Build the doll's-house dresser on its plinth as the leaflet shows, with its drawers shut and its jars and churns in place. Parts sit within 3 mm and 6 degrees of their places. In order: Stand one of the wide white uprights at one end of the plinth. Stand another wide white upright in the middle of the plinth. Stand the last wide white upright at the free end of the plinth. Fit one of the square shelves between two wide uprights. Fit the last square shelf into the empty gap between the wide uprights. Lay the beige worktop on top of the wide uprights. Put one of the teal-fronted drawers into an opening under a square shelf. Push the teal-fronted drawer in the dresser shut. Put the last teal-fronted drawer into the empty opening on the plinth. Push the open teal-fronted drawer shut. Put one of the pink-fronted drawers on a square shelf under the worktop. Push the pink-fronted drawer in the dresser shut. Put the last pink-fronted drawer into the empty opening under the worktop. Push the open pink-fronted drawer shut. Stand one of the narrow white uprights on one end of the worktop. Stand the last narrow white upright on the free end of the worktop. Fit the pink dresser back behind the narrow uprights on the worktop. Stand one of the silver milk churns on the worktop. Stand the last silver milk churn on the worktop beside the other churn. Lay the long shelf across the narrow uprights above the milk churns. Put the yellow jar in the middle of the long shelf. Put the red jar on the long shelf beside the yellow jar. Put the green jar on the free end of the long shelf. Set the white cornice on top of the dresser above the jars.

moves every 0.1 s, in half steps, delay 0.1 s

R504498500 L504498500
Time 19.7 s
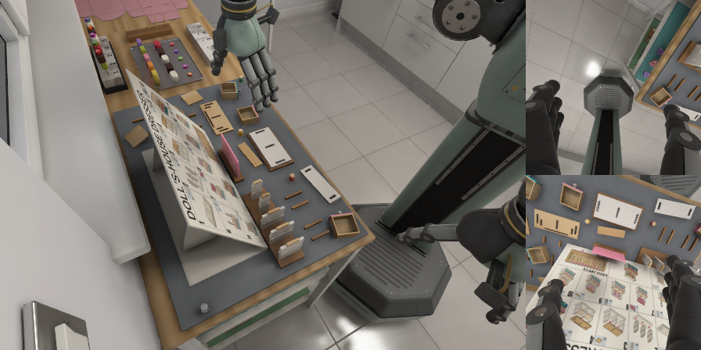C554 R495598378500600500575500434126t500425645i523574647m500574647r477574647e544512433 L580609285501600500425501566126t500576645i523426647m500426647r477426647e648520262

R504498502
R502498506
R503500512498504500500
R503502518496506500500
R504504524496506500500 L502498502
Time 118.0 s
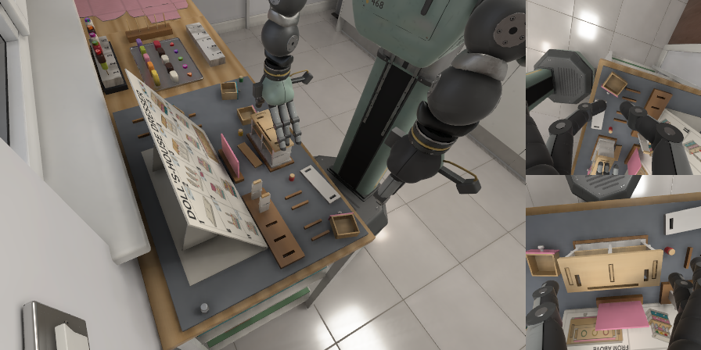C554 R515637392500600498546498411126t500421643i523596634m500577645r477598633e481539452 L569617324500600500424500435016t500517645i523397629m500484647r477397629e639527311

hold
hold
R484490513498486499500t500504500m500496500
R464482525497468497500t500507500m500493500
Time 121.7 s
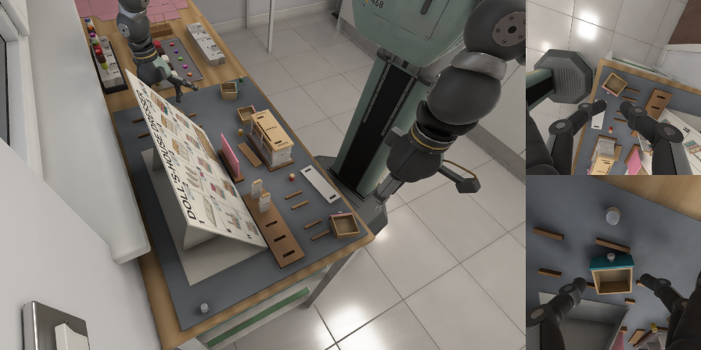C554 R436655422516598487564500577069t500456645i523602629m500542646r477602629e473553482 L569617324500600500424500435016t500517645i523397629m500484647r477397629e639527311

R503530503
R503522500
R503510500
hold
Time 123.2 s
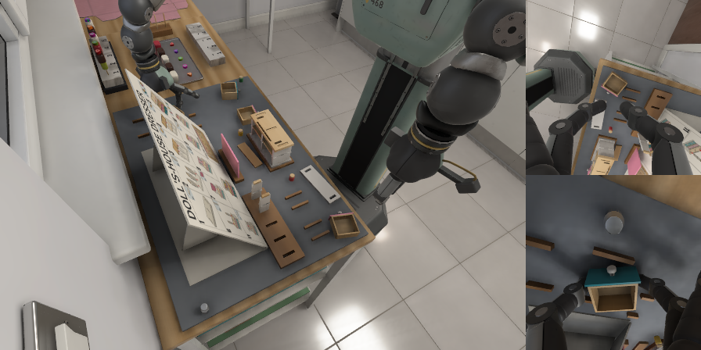C554 R436661422516598487564500577054t500463645i523602629m500535647r477602629e472557481 L569617324500600500424500435016t500517645i523397629m500484647r477397629e639527311

Rt500507498i500496503m500489498r500496504
Rt500511498i500494505m500483496r500494505
Ri500494505m500483496r500494505
Rt500512498i500494505m500482496r500494505
Ri500494505r500494505
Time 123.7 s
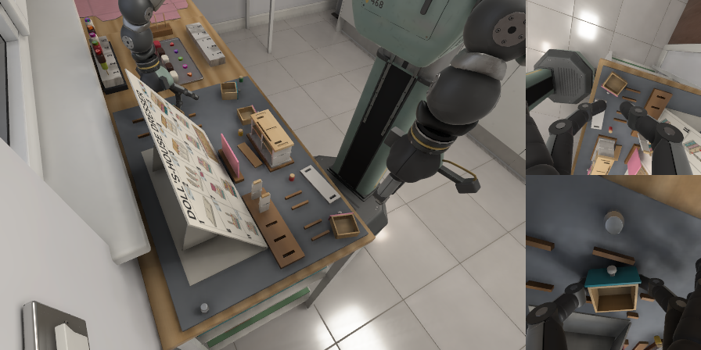C554 R436661422516598487564500577051t500464645i523597633m500534646r477597634e472557481 L569617324500600500424500435016t500517645i523397629m500484647r477397629e639527311

Ri500493505r500493505
Ri500493504
Ri500493504
R502494501i500493504r500496502
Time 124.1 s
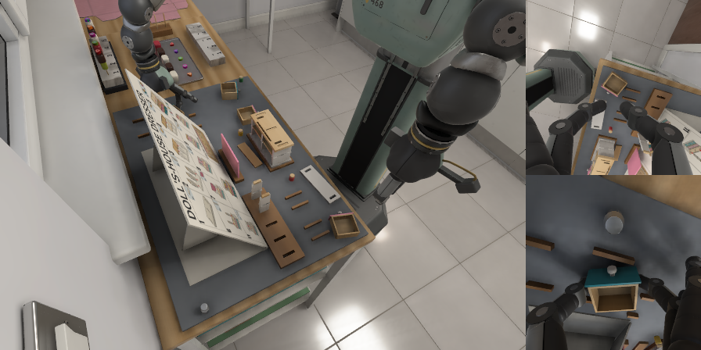C554 R436661422516598487564500577051t500465645i523590639m500534646r477590639e472557481 L569617324500600500424500435016t500517645i523397629m500484647r477397629e639527311

R502482501i500493504r500495503
R504470501500502500500i500493504r500495503
R516462503500508500500r500495503
R532460502502518501500
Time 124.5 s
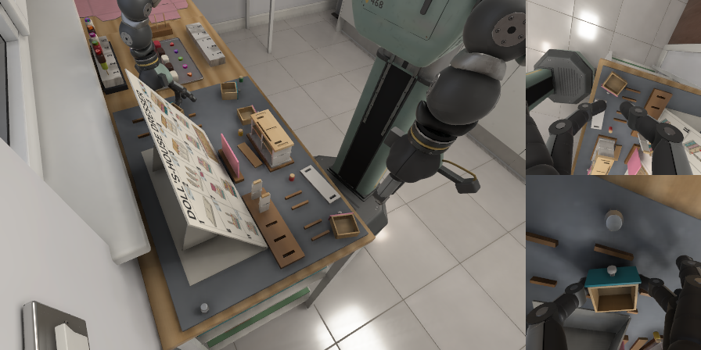C554 R436658422515598487565500576051t500465645i523582643m500534646r477586642e472556482 L568617324500600500424500435016t500517645i523397629m500484647r477397629e639527311

R557456505506538502500
R583450506507556503500
R597446504507564503500
R601448502507566503500e509486546
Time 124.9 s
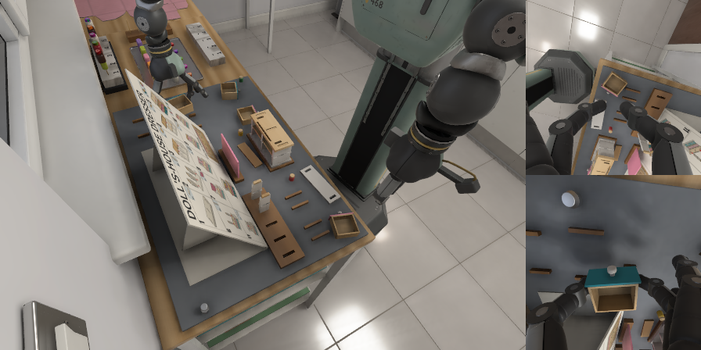C554 R447649423510599487583499556051t500465645i523579645m500534646r477582644e474552494 L568617324500600500424500435016t500517645i523397629m500484647r477397629e639527311

R605452498505566504500e509480528
R606454490503564505500
R606462483502558504500e501474480
R608468475500554503500e498462458
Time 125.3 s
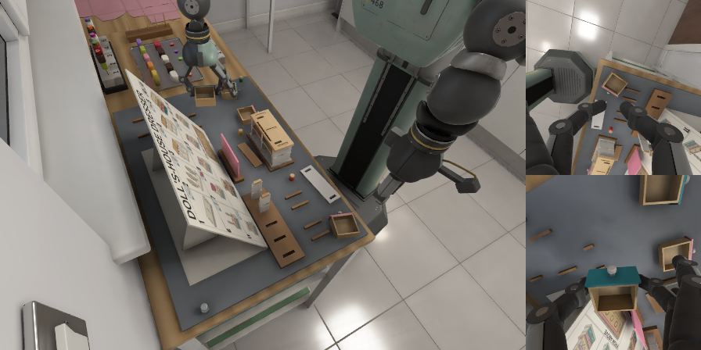C554 R469638423499599487599502511051t500465645i523579645m500534646r477582644e476548502 L569617324500600500424500435016t500517645i523397629m500484647r477397629e639527311

R609476467499550502500e499454435
R607482463499546502500e501456413
R608484459499544502500e502460399
R606484455497544503500e513454382
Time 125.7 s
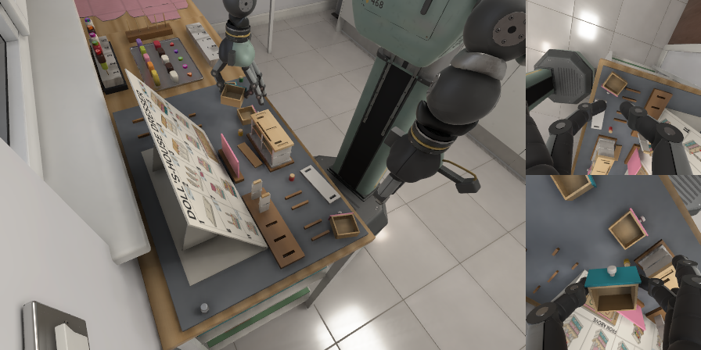C554 R492633416492599489596505474051t500465645i523579645m500534646r477582644e475539490 L569617324500600500424500435016t500517645i523397629m500484647r477397629e638527311

R605486456496542502500e527446378
R604486458495542503500e537458373
R604486458495542503500e553454371
R605490459495542503500e570452369
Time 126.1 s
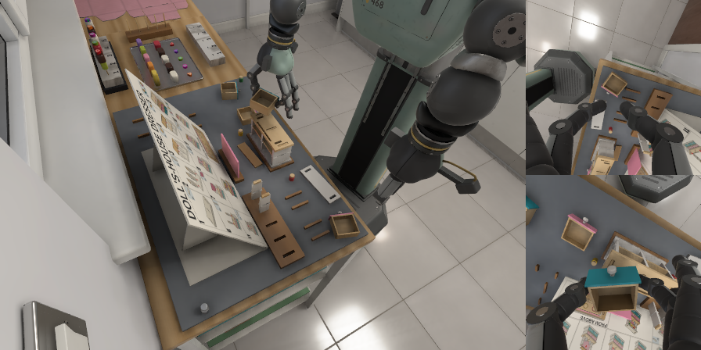C554 R514630406485598489583506445051t500465645i523579645m500534646r477582644e481529463 L569617324500600500424500435016t500517645i523397629m500484647r477397629e638527311

R598500461493542502500e574470380
R587518465492542504500
R563550476490540502500
R540578489490536500500
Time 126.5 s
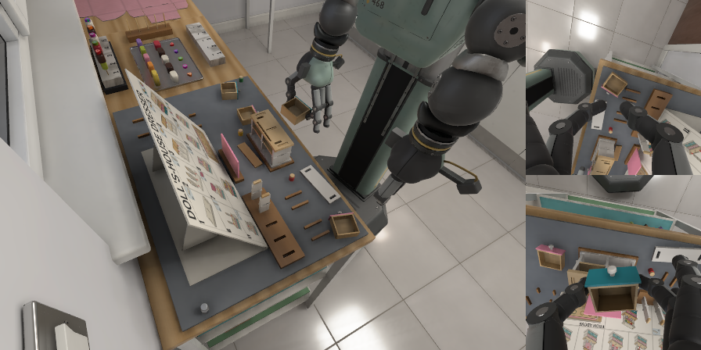C554 R535631397479597491562506422051t500465645i523579645m500534646r477582644e497522435 L569617324500600500424500435016t500517645i523397629m500484647r477397629e638527311

R520594498490532500500
R509596502492528501500e516576449
R499578502494518501500e511560468
R494554498
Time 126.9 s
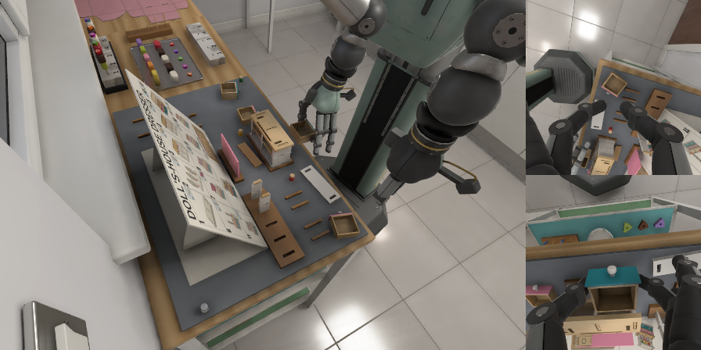C554 R541650395476597490541501409051t500465645i523579645m500534646r477582644e503537420 L569617324500600500424500435016t500517645i523397629m500484647r477397629e638527311

R493526499
R496506502
hold
hold
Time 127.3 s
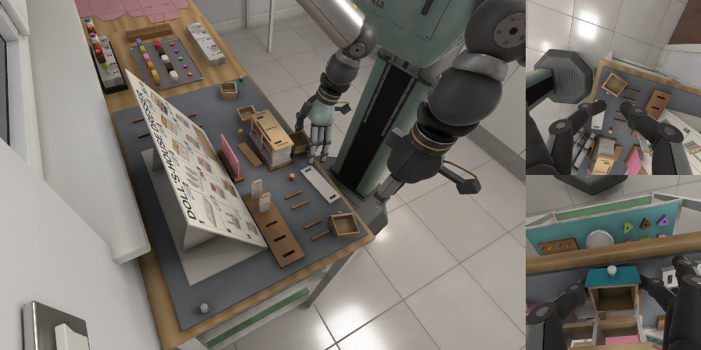C554 R540657395476597490538500408051t500465645i523579645m500534646r477582644e503543419 L569617324500600500424500435016t500517645i523397629m500484647r477397629e638527311

R493500502497500500500
R484502500
R483500499
R487500497
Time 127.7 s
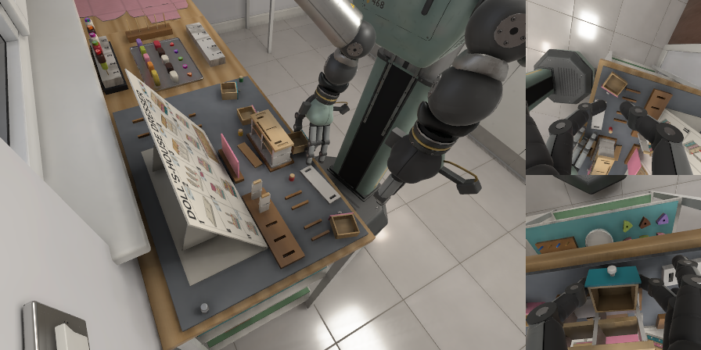C554 R538658394476596489538499408051t500465645i523579645m500534646r477582644e501543420 L569617324500600500424500435016t500517645i523397629m500484647r477397629e638527311

R491502498
R496504499
R497502500
R497500500
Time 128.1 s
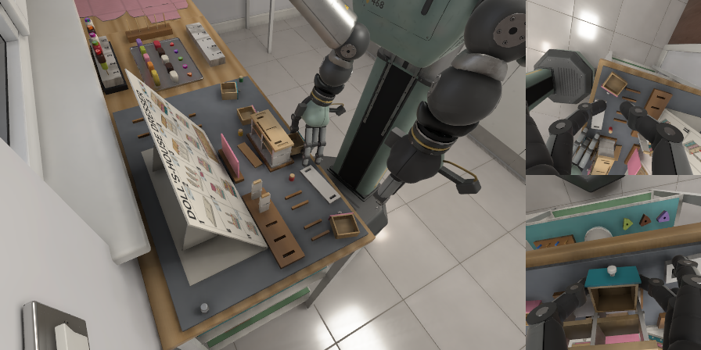C554 R536658393476596489538499408051t500465645i523579645m500534646r477582644e500543421 L569617324500600500424500435016t500517645i523397629m500484647r477397629e638527311

R497498500
R498498499
R500498497500500497500
R497496497501498496500
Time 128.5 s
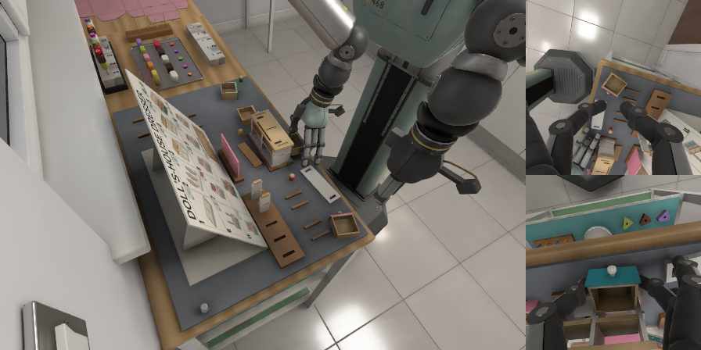C554 R536658393476596489538499408051t500465645i523579645m500534646r477582644e500544421 L569617324500600500424500435016t500517645i523397629m500484647r477397629e638527311

R492496501501496496500
R489496501501496496500
R493498502501496498500
hold
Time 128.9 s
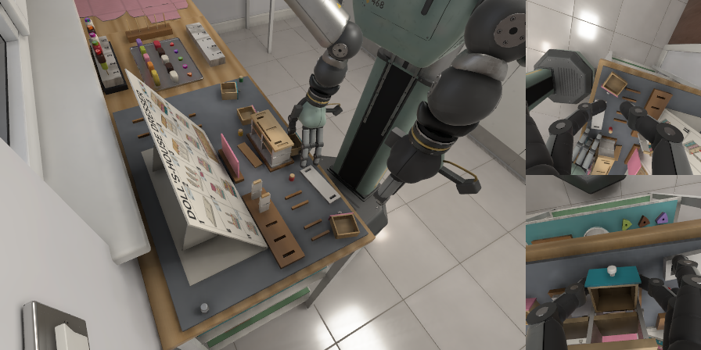C554 R534658392479597489540498408051t500465645i523579645m500533646r477582644e497543424 L569617324500600500424500435016t500517645i523397629m500484647r477397629e638527311

hold
hold
hold
R499500504
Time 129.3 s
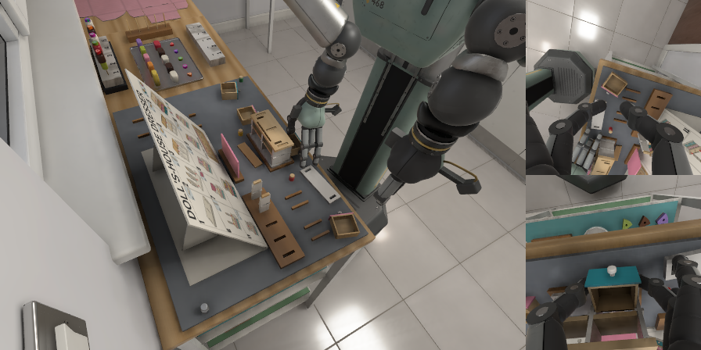C554 R534658392479597489541499409051t500465645i523579645m500533646r477582644e497543424 L569617324500600500424500435016t500517645i523397629m500484647r477397629e639527311

hold
hold
hold
R494498501501496498500
R488498498501492496500
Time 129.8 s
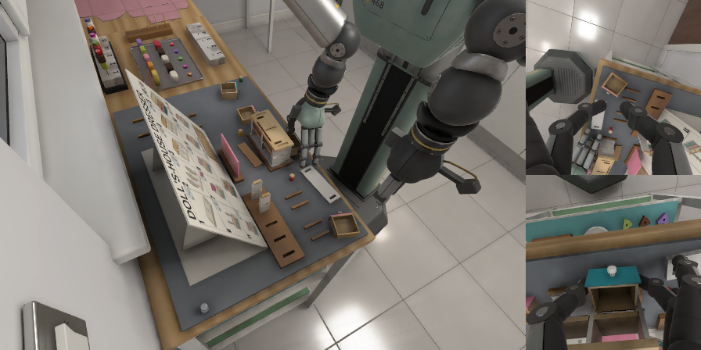C554 R534658392479597489541499409051t500465645i523579645m500533646r477582644e497543424 L569617324500600500424500435016t500517645i523397629m500484647r477397629e638527311

R484498497500492497500
R483496496501494498500
R481496495
R482498493
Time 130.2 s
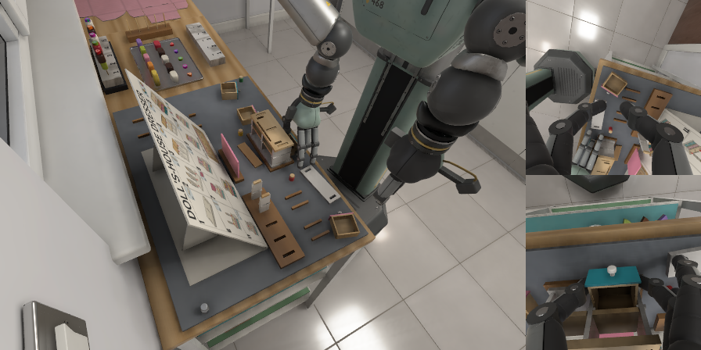C554 R531658391482598489546499411051t500465645i523579645m500533646r477582644e494543428 L569617324500600500424500435016t500517645i523397629m500484647r477397629e638527311

R488500496
hold
R500498503
hold
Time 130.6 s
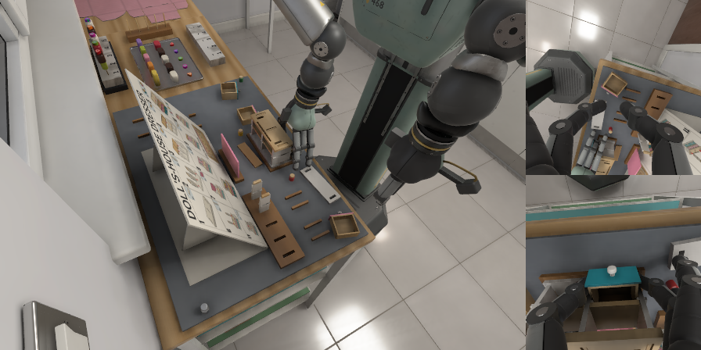C554 R528658390482598490546499411051t500465645i523579645m500533646r477582644e493543429 L569617324500600500424500435016t500517645i523397629m500484647r477397629e639527311

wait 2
Rt500506499m500491498
Rt500499500m500499500
Rm500501500
Rt500499500
Rt500499500m500501500
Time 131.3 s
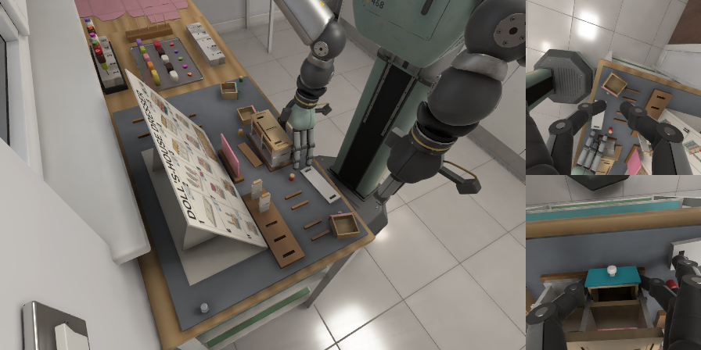C554 R528658390482598489546499411054t500463645i523579645m500535646r477582644e493543429 L569617324500600500424500435016t500517645i523397629m500484647r477397629e639527311

Rt500499500m500501500
Rt500495500i500502499m500505500r500501499
Rt500493500i500512493m500507500r500510493
Rt500494500i500514492m500506500r500515490
Ri500514492
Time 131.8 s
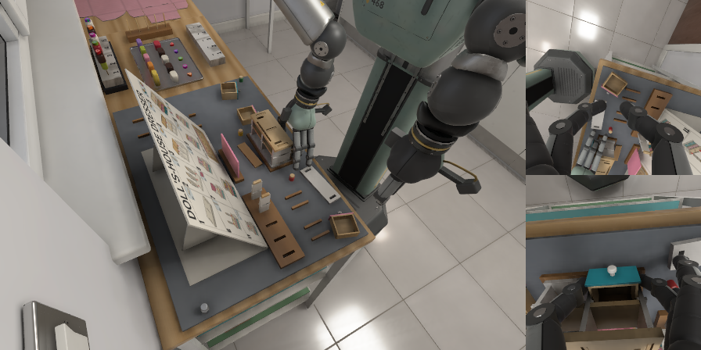C554 R528658390482598489546499411061t500460645i523582644m500539646r477584643e493543429 L569617324500600500424500435016t500517645i523397629m500484647r477397629e638527311

Ri500512491r500512491
Rr500508494
R508496506i500507494
R523492513i500508493e510490490
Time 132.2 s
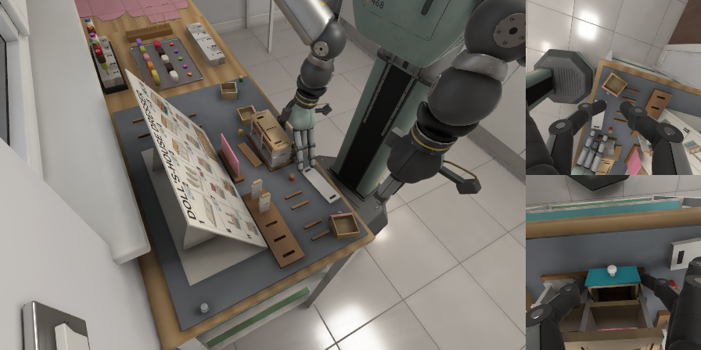C554 R528658390482598489546499411068t500456645i523596635m500542646r477599632e493543429 L569617324500600500424500435016t500517645i523397629m500484647r477397629e638527311

R531490515r500501499
R532490511i500504496
R531492497i500503497
R522496479
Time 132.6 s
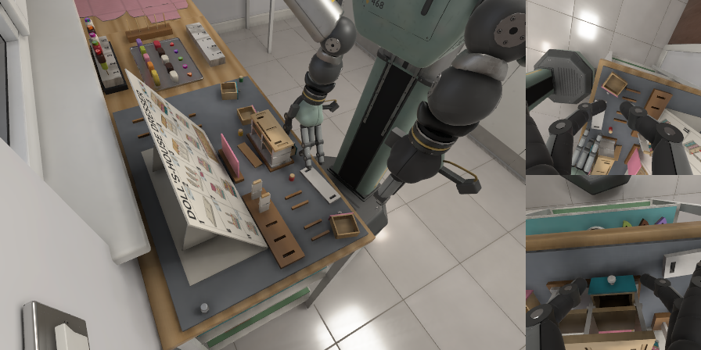C554 R534656392482598489546499411068t500456645i523601631m500542646r477602630e496541426 L569617324500600500424500435016t500517645i523397629m500484647r477397629e639527311

R511498470i500504496r500502498
R495498478
R483498486
R478500490
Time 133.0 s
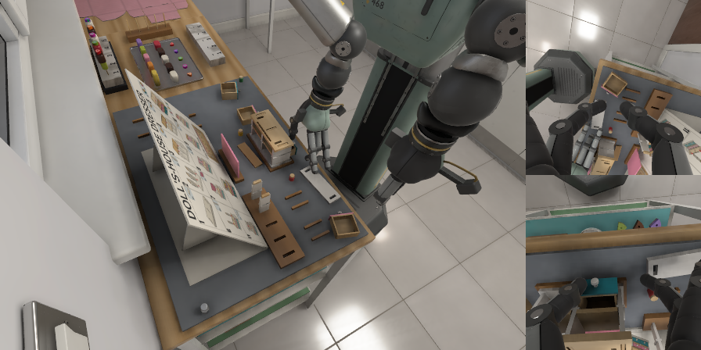C554 R536656387482598490546499411068t500456645i523600631m500542646r477601631e498542423 L569617324500600500424500435016t500517645i523397629m500484647r477397629e638527311

R478500492
R482498493
R490498497
R496498499
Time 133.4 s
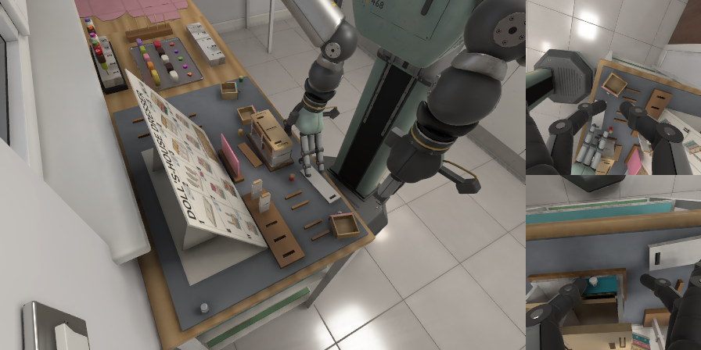C554 R532656384482598490546499411068t500456645i523600631m500542646r477601631e496542425 L569617324500600500424500435016t500517645i523397629m500484647r477397629e638527311

hold
hold
R515488510
R529474518
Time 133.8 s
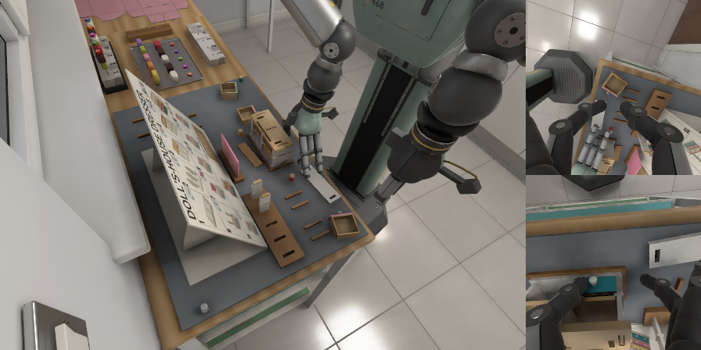C554 R531656384482598490546499411068t500456645i523600631m500542646r477601631e496542425 L569617324500600500424500435016t500517645i523397629m500484647r477397629e639527311

R527454517e509466502
R520440511e507454511
R508438506e505454517
R503446505
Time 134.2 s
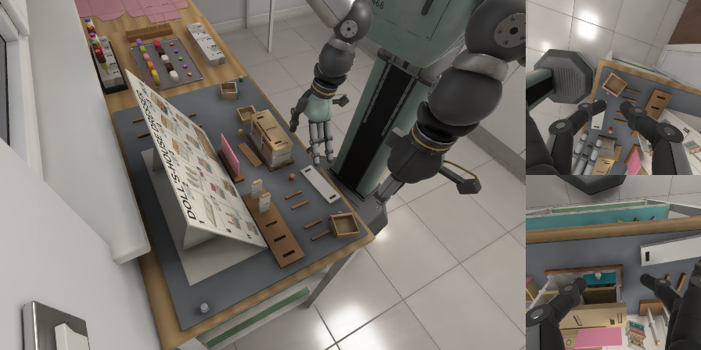C554 R536645387482598489546499411068t500456645i523600631m500542646r477601631e498535426 L569617324500600500424500435016t500517645i523397629m500484647r477397629e638527311

R500468503
hold
hold
hold
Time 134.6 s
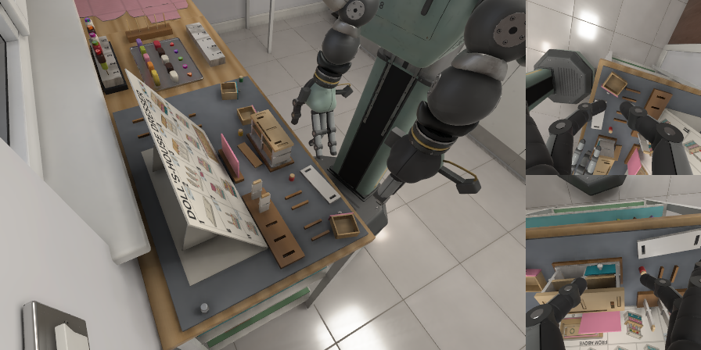C554 R536640387482598489546499411068t500456645i523600631m500542646r477601631e498530428 L569617324500600500424500435016t500517645i523397629m500484647r477397629e638527311

B500500499
B499502489
B497506472
B495510455
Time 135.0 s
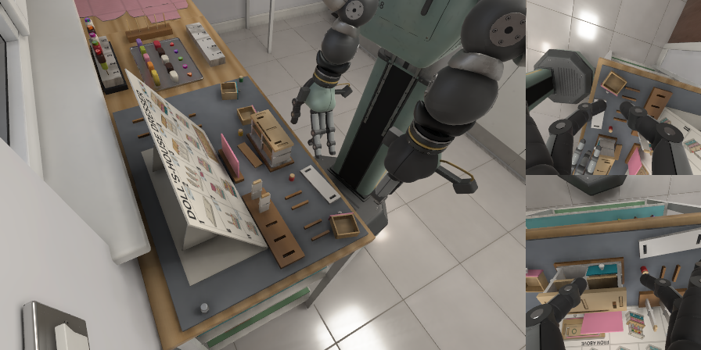C554 R536640388482598490544499410068t500456645i523600631m500542646r477601631e499530429 L567617325500600500422500437016t500517645i523397629m500484647r477397629e637527310

B495512447
B495512447
B496509456
B497506472
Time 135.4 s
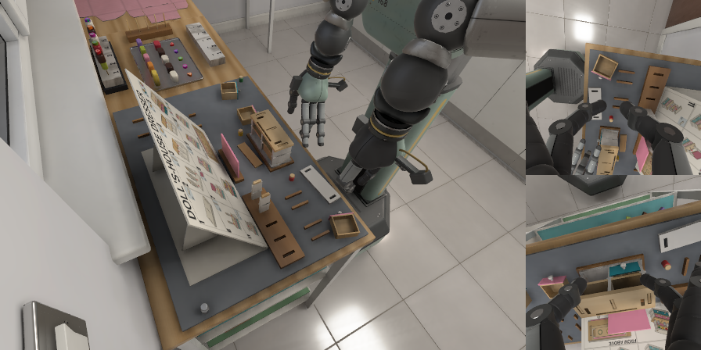C554 R532640398480598493530499405068t500456645i523600631m500542646r477601631e502530444 L553617330500600500414500450016t500517645i523397629m500484647r477397629e621527305

hold
hold
hold
hold
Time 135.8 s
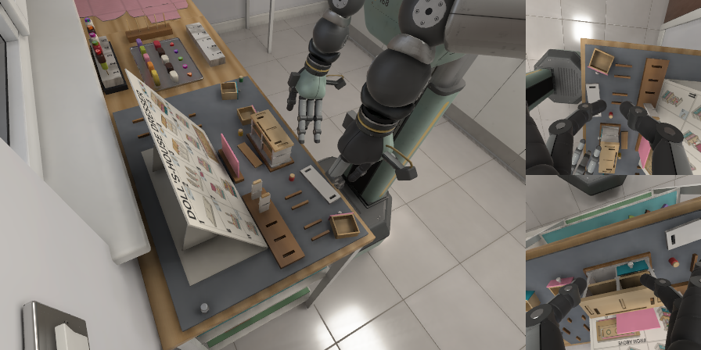C554 R532640400480598493527499404068t500456645i523600631m500542646r477601631e503530448 L550617332500600500412500452016t500517645i523397629m500484647r477397629e616527304

hold
R491500513504482502500
R479502528508462502500
R468504540512442504500
R461506550515428506500
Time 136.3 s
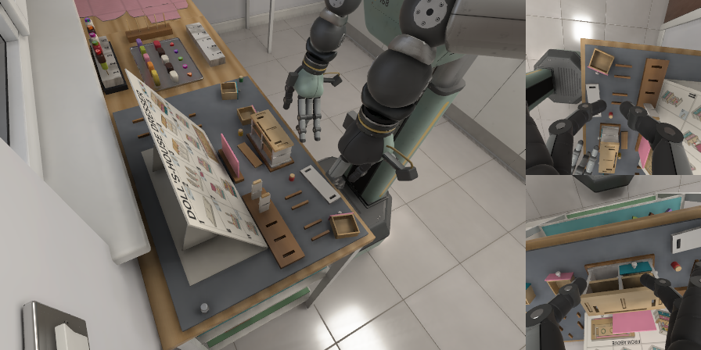C554 R529640402480598494539502408068t500456645i523600631m500542646r477601631e502529451 L550617331500600500412500452016t500517645i523397629m500484647r477397629e616527304

R457506554518422505500e482490553
R454506555518418505500e483486559
R455506553516418504500e487488561
R457506554518418505500e486494562
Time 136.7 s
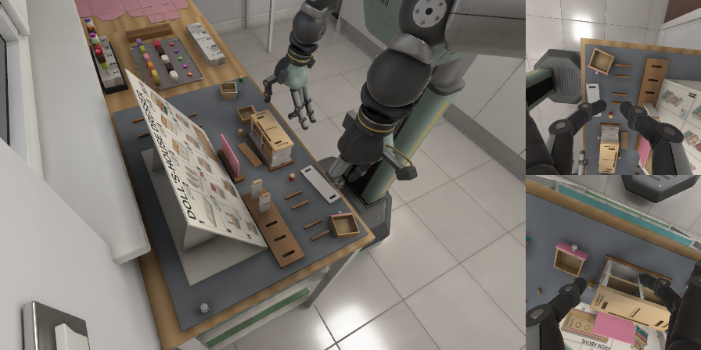C554 R520642413480598494582514445068t500456645i523600631m500542646r477601631e498527463 L550617332500600500412500452016t500517645i523397629m500484647r477397629e616527304

R454506555518416505500e488496563
R457506554518416505500e482512570
R457506554518416505500e474536581
R456508556518418505500e478546583
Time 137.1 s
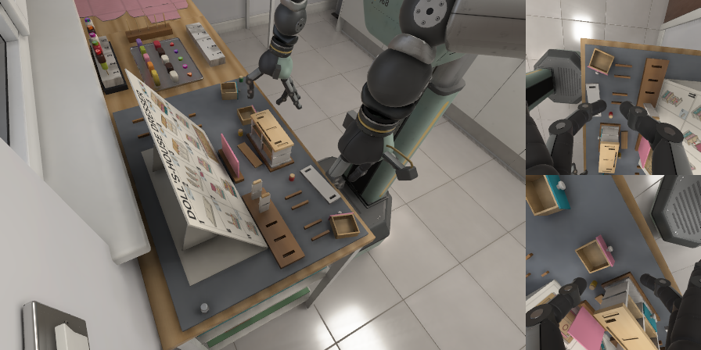C554 R510643424480598494598520506068t500456645i523600631m500542646r477601631e495527477 L550617332500600500412500452016t500517645i523397629m500484647r477397629e616527304

R454506555518418505500e484546588
R455506553518418505500e493540580
R455506553518416505500
R457506554518416505500e505528579
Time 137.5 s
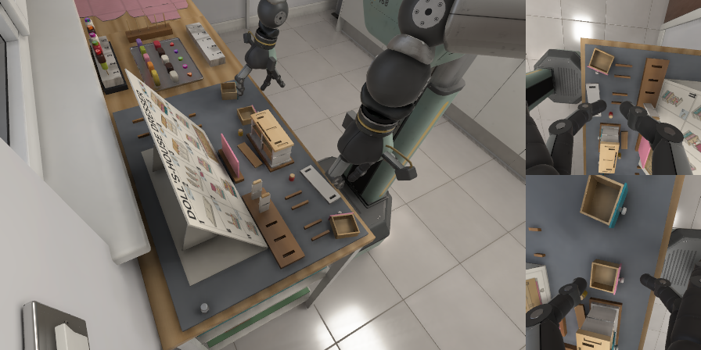C554 R500645436480598495575519563068t500456645i523600631m500542646r477601631e491536497 L550617332500600500412500452016t500517645i523397629m500484647r477397629e616527304

R457506554518416505500e508528576
R455508553520416506500e511522566
R457506548518422505500e512528560
R465506543516432504500e512526556
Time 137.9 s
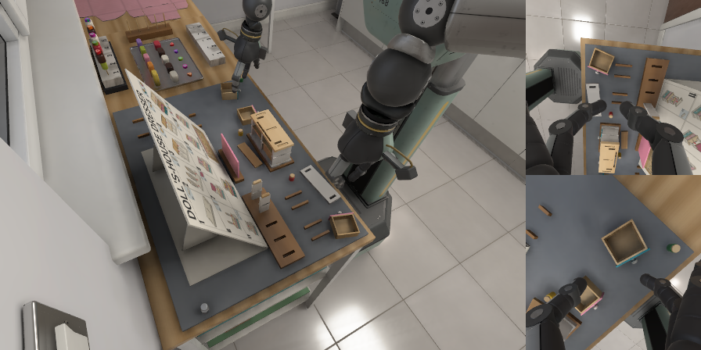C554 R489647447479598496522509597068t500456645i523600631m500542646r477601631e493541513 L550617332500600500412500452016t500517645i523397629m500484647r477397629e616527304

R477514531511454501500
R489520517506476501500
R497516505502490501500
hold
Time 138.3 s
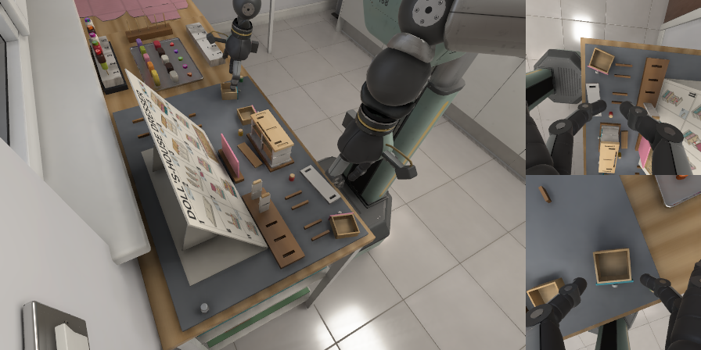C554 R484650454479598497487501599068t500456645i523600631m500542646r477601631e495545521 L550617332500600500412500452016t500517645i523397629m500484647r477397629e616527304

hold
hold
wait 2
R503498499
hold
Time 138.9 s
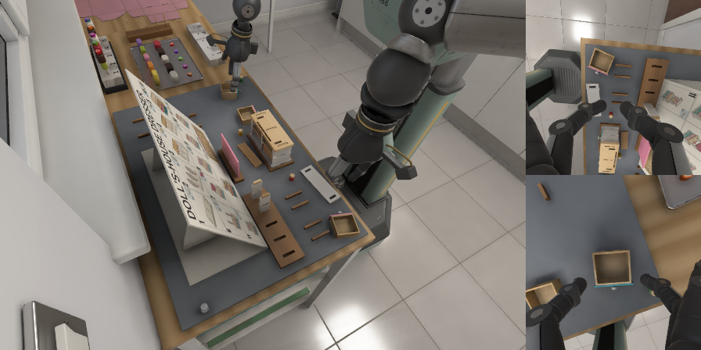C554 R484651454479598496486501599068t500456645i523600631m500542646r477601631e495546521 L550617332500600500412500452016t500517645i523397629m500484647r477397629e616527304

R503498499
hold
hold
R499514502502500501500e495520497
R499530502e492534494
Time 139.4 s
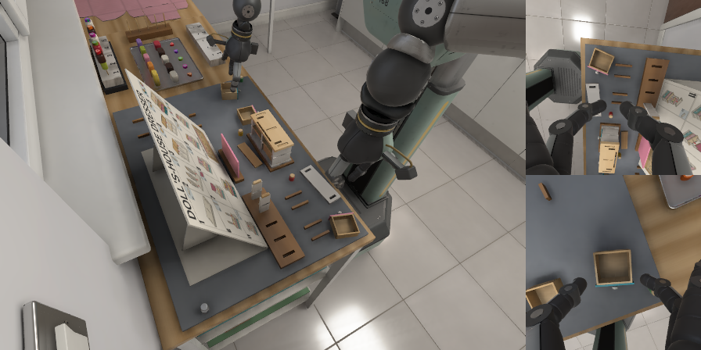C554 R484651454479598496486501599068t500456645i523600631m500542646r477601631e494546521 L550617332500600500412500452016t500517645i523397629m500484647r477397629e616527304

R500538500e493534496
R502536501499500502500e494524490
R502528501
R502520501
